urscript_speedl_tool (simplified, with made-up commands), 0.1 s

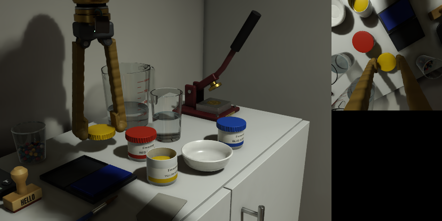R -144 297 765, 0 100 0, -87 0 -49, 60. Camera 353, 0 33 94, 100 1 0

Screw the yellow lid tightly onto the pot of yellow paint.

speedl(in_tool([0.096, 0.048, -0.094, -0.01, -0.02, -1.65]), a=5)
rq_move(168)
